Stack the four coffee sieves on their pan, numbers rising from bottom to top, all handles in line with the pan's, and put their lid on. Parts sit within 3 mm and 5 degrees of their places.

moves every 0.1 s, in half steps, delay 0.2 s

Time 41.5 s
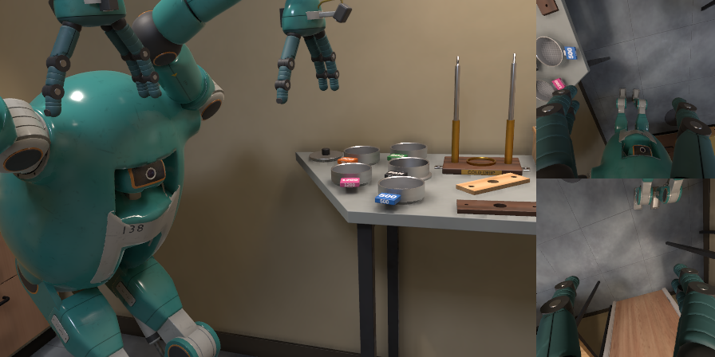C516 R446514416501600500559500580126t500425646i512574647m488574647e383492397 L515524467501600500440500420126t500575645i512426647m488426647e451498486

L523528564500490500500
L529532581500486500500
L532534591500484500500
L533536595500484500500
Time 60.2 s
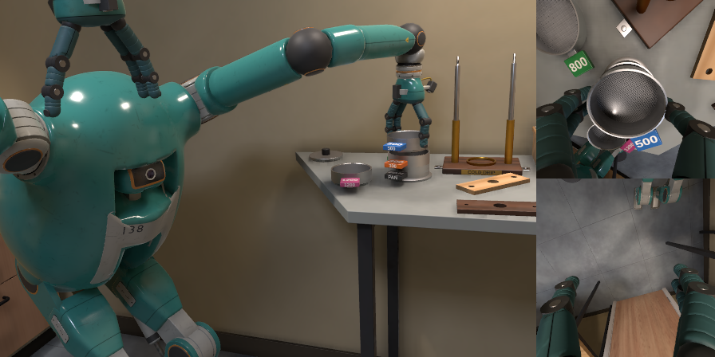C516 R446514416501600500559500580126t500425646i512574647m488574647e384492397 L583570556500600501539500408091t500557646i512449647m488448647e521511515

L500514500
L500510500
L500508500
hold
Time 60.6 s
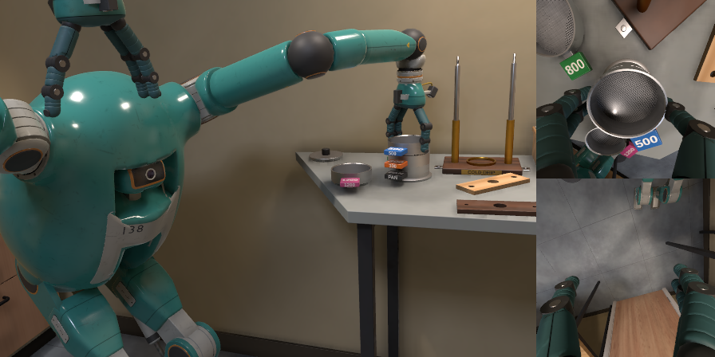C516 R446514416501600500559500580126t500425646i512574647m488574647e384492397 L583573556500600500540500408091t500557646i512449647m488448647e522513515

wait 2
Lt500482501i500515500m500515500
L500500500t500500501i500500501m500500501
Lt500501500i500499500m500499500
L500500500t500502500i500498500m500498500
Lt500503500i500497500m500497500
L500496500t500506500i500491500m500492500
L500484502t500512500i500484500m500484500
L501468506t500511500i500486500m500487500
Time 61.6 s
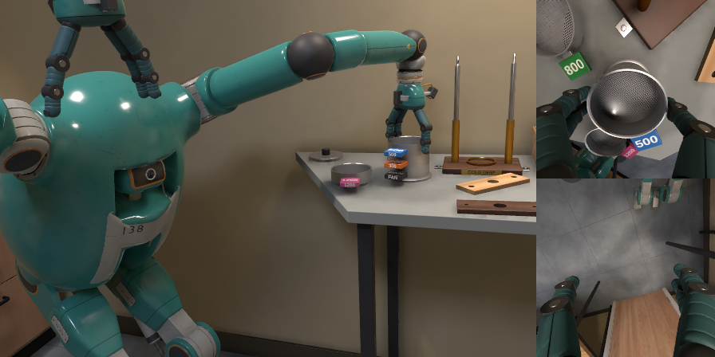C516 R446514416501600500559500580126t500425646i512574647m488574647e384492397 L583573556500600500539500408099t500562646i512446647m488444647e522513515

L505454524i500488499m500489499
L510450545t500504500
L517466568
L522488586
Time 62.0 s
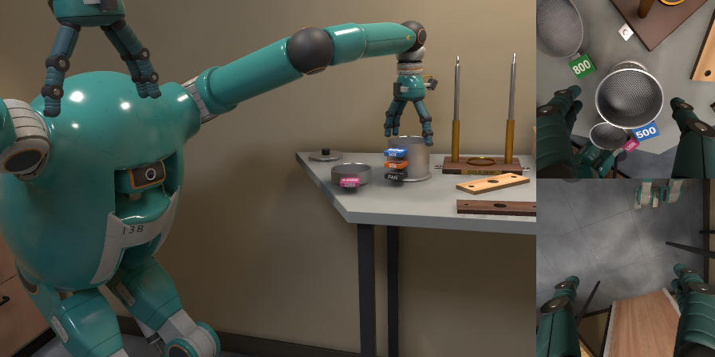C516 R446514416501600500559500580126t500425646i512574647m488574647e384492397 L584565560500600501539500408126t500574645i512428647m488427647e523508520

L523508594500498500500
L522520592
L522530588
L519540582
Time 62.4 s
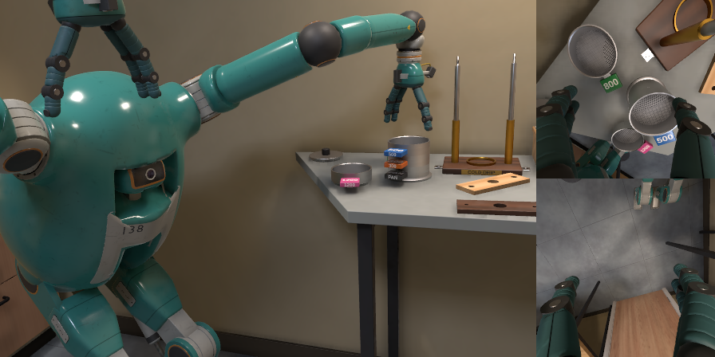C516 R446514416501600500559500580126t500425646i512574647m488574647e384492397 L589563578500600500540500408126t500575645i512426646m488426646e531510536

L515552565
L512556543
L507544521
L503526508
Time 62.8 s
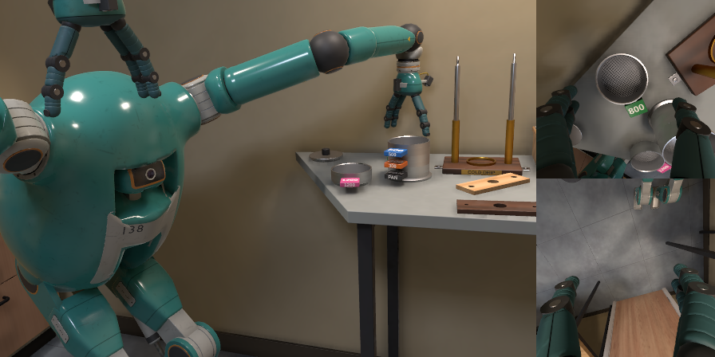C516 R446514416501600500559500580126t500425646i512574647m488574647e383492397 L593573594500600500540500409126t500575646i512426646m488426646e535516549

L500512500
L498504500502498500500
hold
hold
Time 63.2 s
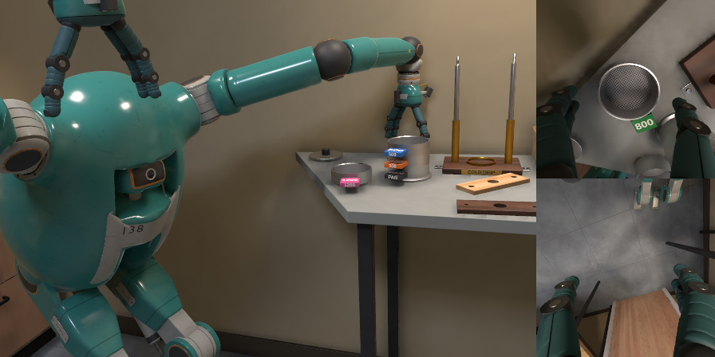C516 R446514416501600500559500580126t500425646i512574647m488574647e384492397 L594578596500600500540500409126t500575646i512426646m488426646e536518549

L502514498t500496500i500505500m500505500
L503528496t500488500i500513500m500513500
L501536496t500488500i500512500m500512500
L500536498t500490500i500512500m500511500
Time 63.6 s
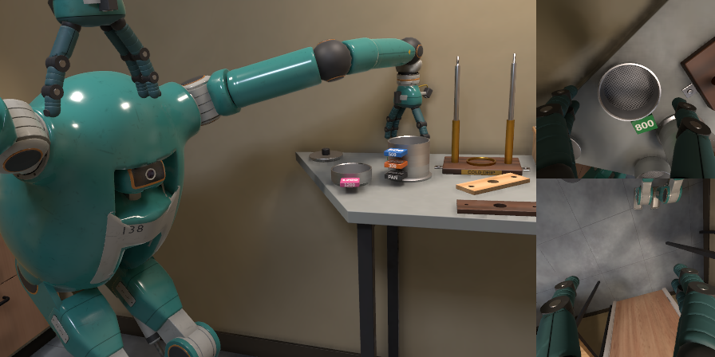C516 R445514416501600500559500580126t500425646i512574647m488574647e384492397 L594581596500600501541501409126t500573646i512430647m488429647e536520548

L500524500t500493500i500512500m500511500
L500512500t500494500i500512500m500512500
L500506500t500494499i500512500m500511500
Lt500504500i500501500m500499500
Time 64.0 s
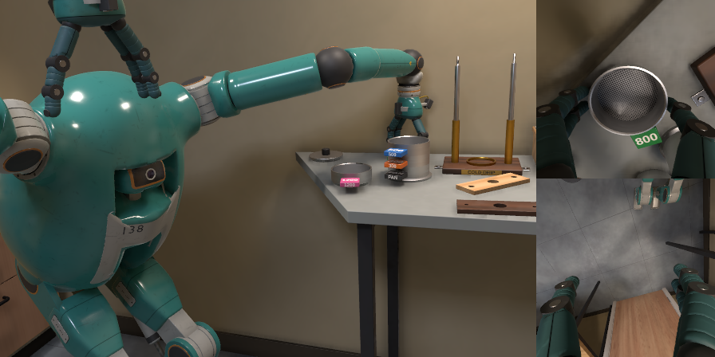C516 R446514416501600500559500580126t500425646i512574647m488574647e384492397 L594587595500600501541501409097t500560646i512446647m488445647e537523548

Lt500490502i500508501m500507501
Lt500475502i500517500m500517500
L500500500t500465499i500524499m500525499
L500496500i500525499m500525499
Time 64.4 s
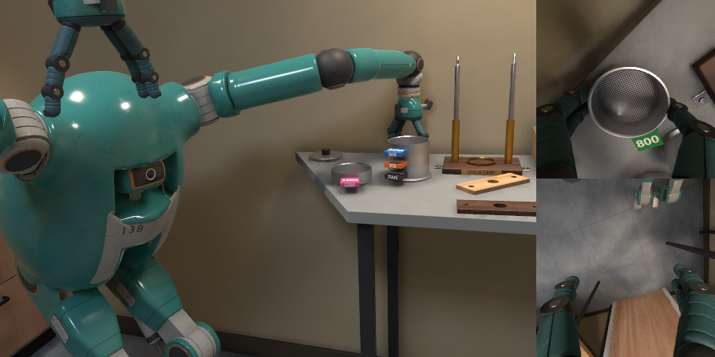C516 R446514416501600500559500580126t500425646i512574647m488574647e384492397 L594587595500600501541501409092t500558646i512449647m488449647e537523548

L500480500t500464497i500530497m500530497
L500456500
L497428496
L497408490
L490404471
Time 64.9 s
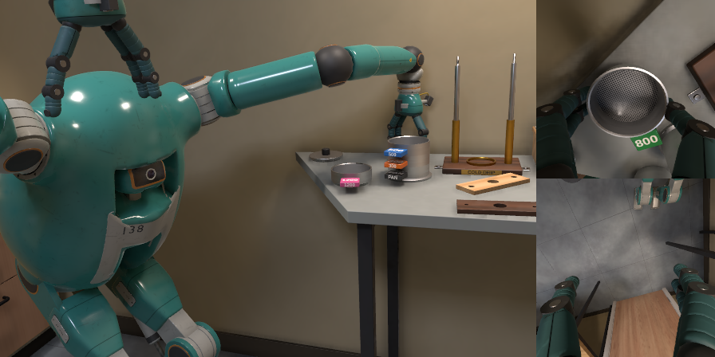C516 R446514416501600500559500580126t500425646i512574647m488574647e384492397 L594580595500600501541501409091t500557646i512449647m488448647e536518548

L485414448
L478440422
L471466407e467468418
L470484399498502500500
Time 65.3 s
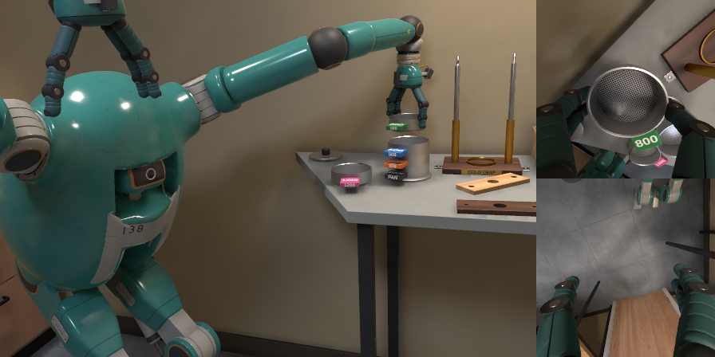C516 R446514416501600500559500580126t500425646i512574647m488574647e384492397 L591561587501600501541501409091t500557646i512449647m488448647e531508539

L470492397
L471500401
L474506413
L483510446
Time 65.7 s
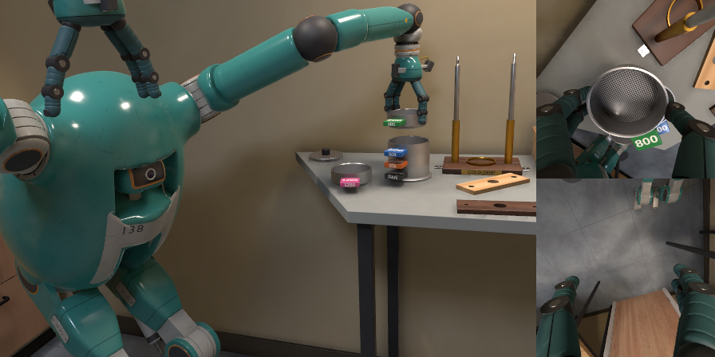C516 R446514416501600500559500580126t500425646i512574647m488574647e384492397 L585558567501600500540500408091t500557646i512449647m488448647e524505525

L493510481
L500512498
L500512500500502500500
hold
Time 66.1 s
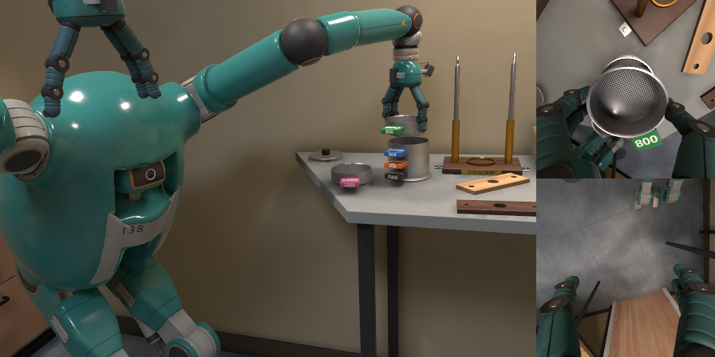C516 R446514416501600500559500580126t500425646i512574647m488574647e384492397 L581560555501600500540500408091t500557646i512449647m488448647e519506514

hold
hold
hold
L506504503500498500500
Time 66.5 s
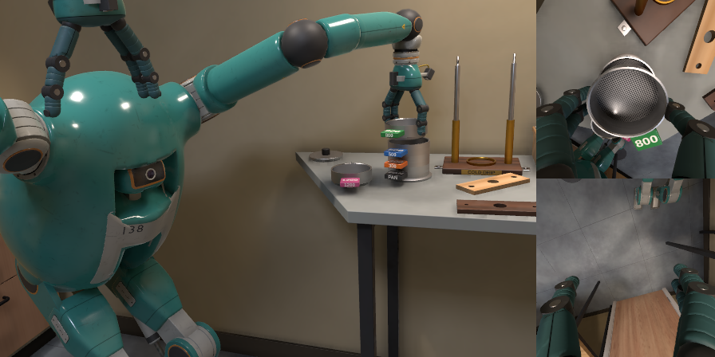C516 R446514416501600500559500580126t500425646i512574647m488574647e384492397 L581561555501600501539500408091t500557646i512449647m488448647e519507514

L513508506
L511510505
L504512501
L500514500
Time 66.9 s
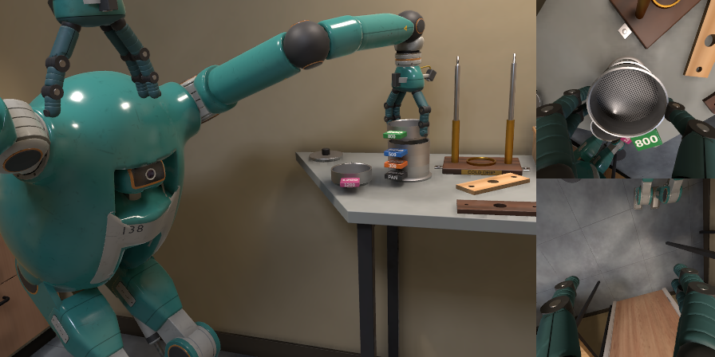C516 R446514416501600500559500580126t500425646i512574647m488574647e384492397 L583563556501600501540500408091t500557646i512449647m488448647e520508515

L500514500
L500512500
L500510500
hold
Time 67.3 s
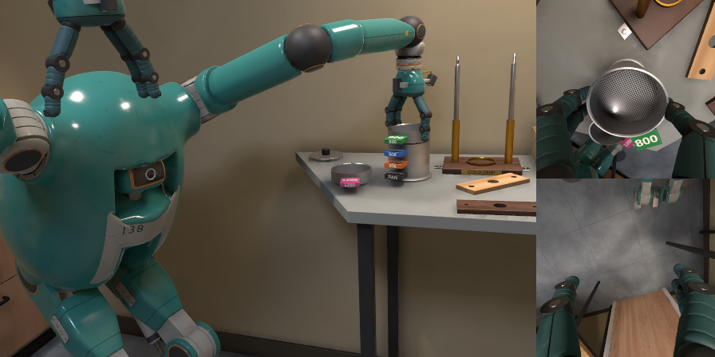C516 R446514416501600500559500580126t500425646i512574647m488574647e384492397 L583566556501600501540500408091t500557646i512449647m488448647e521509515

hold
L500502500t500482501i500515500m500516500
L500500500t500499500i500500501m500500501
Lt500501500i500499500m500498500
Lt500502500i500498500m500498500
L500500500t500503500i500497500m500497500
L498496500t500506500i500491500m500493500
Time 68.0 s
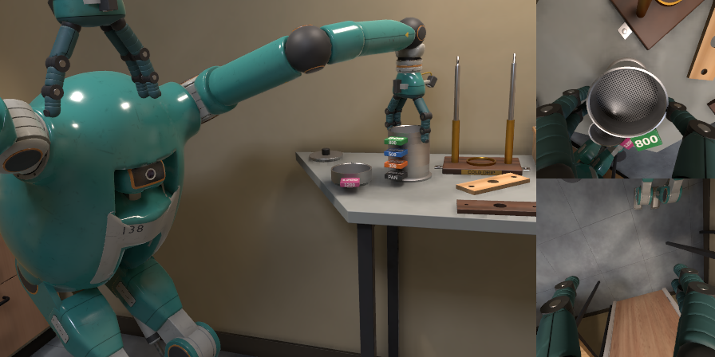C516 R446514416501600500559500580126t500425646i512574647m488574647e384492397 L583566556501600501540501408096t500560646i512447647m488446647e521510515

L498484500500498500500t500513500i500484500m500485500
L494468499500496500500t500513500m500484500
L473452497500490500500i500488499m500488499
L453444494500484500500i500494500
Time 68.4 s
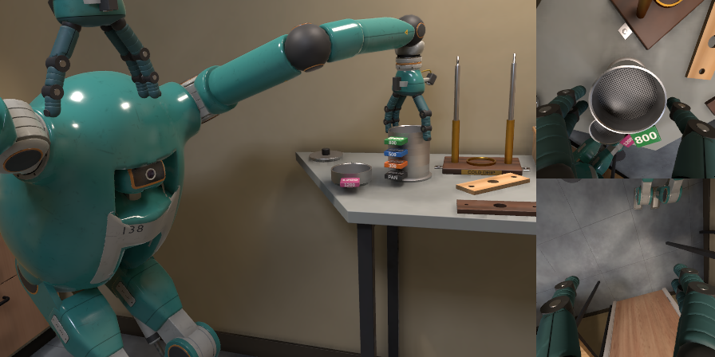C516 R446514416501600500559500580126t500425646i512574647m488574647e384492397 L582562556501600501542500409124t500572646i512432647m488431647e520508515

L434452491500476500500i500497500
L422468490500472500500
L416484489500470502500
L414496489500468502500
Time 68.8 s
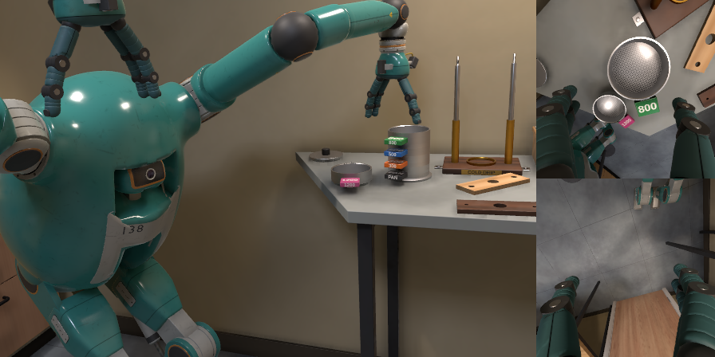C516 R446514416501600500559500580126t500425646i512574647m488574647e384492397 L569553554501600501556500417126t500576646i512426647m488426647e511502508

L420514490500470500500
L428534491500474500500
L451562492500482502500
L471582496500490502500e493538477
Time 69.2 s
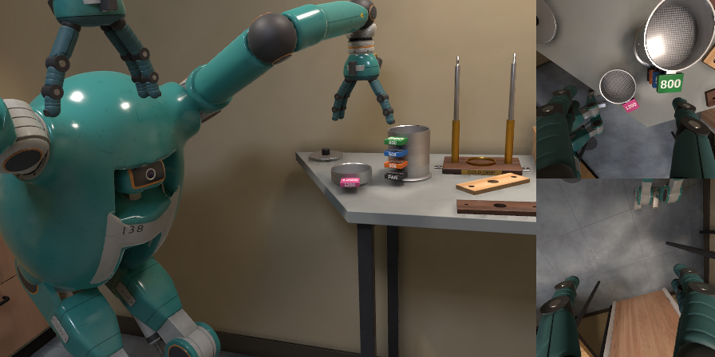C516 R445514416501600500559500580126t500425646i512574647m488574647e384492397 L551555553501600501574499432126t500576646i512426647m488426646e501504497

L488588500e502536486
L496580499500498500500e509542491
L498558500e507534493
L500534500
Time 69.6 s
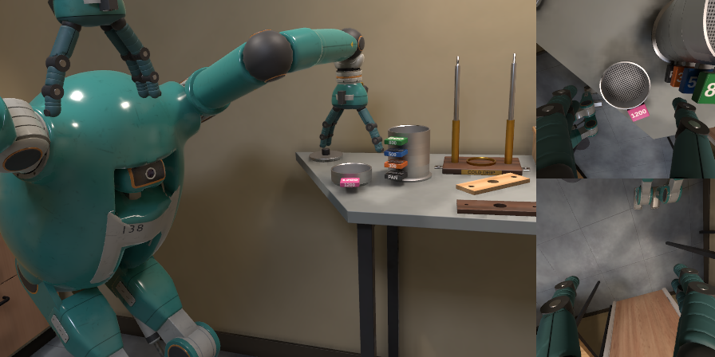C516 R446514416501600500559500580126t500425646i512574647m488574647e383492397 L546574552501600501577500436126t500576646i512426647m488426646e500513493

L500514500
hold
L500500500
hold
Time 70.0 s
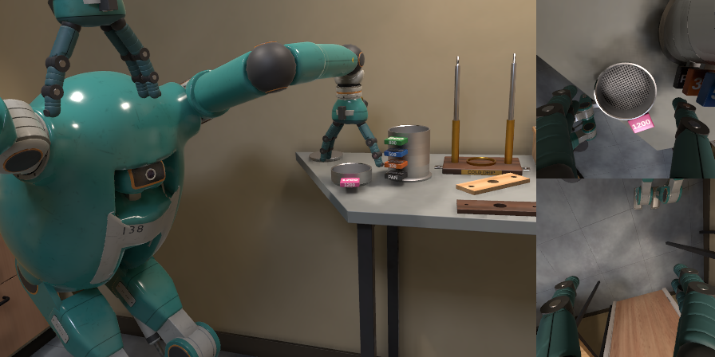C516 R446514416501600500559500580126t500425646i512574647m488574647e384492397 L546578552501600501577500436126t500576646i512426647m488426646e501516493

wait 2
L500514502t500491500i500509500m500509500
L498530502500502500500t500487500i500512500m500512500
L498538502i500511500m500512500
L500536500t500492499i500511499m500511499
L500524500t500493500i500511500m500511500
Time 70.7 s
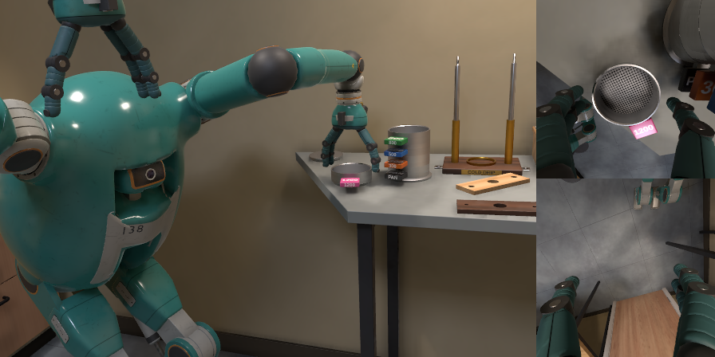C516 R446514416501600500559500580126t500425646i512574647m488574647e384492397 L546584553501600501577500436109t500564646i512438647m488438647e502519493

L500512500t500494500i500511500m500512500
Lt500494500i500512500m500505501
Lt500499501i500503501m500504501
Lt500484502i500511501m500513501
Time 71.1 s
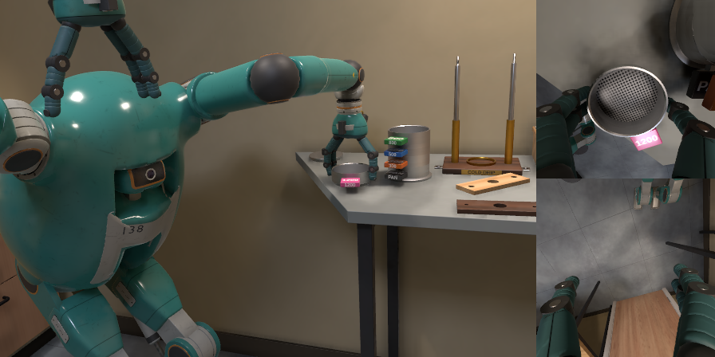C516 R445514416501600500559500580126t500425646i512574647m488574647e384492397 L546587553501600501577500436094t500560645i512449647m488447647e502521492

Lt500470500i500520499m500522499
Lt500465498i500524498m500525498
L500500500t500465498i500528497m500529497
L498484500t500464497
L498462500
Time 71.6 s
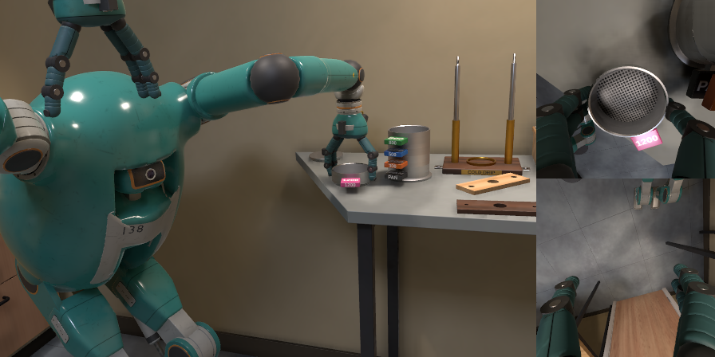C516 R446514416501600500559500580126t500425646i512574647m488574647e384492397 L546587552501600501577500436091t500558646i512449647m488449647e502521492

L500436500
L504416499500502500500
L508406501500504500500
L516406502500506502500
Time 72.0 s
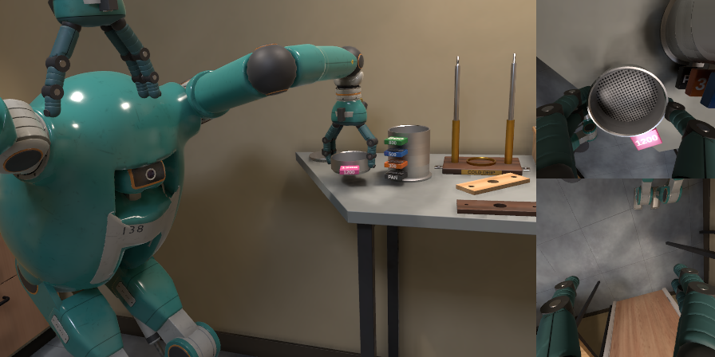C516 R446514416501600500559500580126t500425646i512574647m488574647e384492397 L546574552501600501576500435091t500557646i512449647m488449647e501514493

L535416503500512502500e512450531
L555428507500520500500e523454539
L571448507498528500500
L580470508500530500500
